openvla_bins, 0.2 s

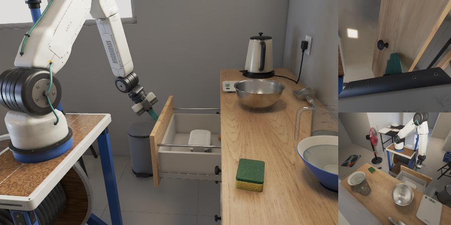R -50 36 1241, 60 77 21, 76 -63 15, 0. Camera 663, -5 -92 -38

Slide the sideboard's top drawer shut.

153 129 123 129 128 128 0
